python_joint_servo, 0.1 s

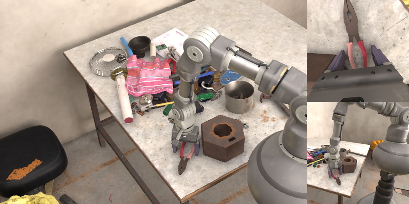R joints -71 71 -3 100 18 10 53, 193 416 714, 0 0 -100, 1 100 0, 77. Torso joints 195. Camera -1004 129 2104, 70 24 -67, 25 -97 -8
arm.servo_j([-1.241, 1.243, -0.052, 1.739, 0.311, 0.171, 0.926])
arm.gripper.move(0.077)
torso.move(0.195)

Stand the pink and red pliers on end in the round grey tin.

arm.servo_j([-1.232, 1.245, -0.053, 1.736, 0.311, 0.172, 0.924])
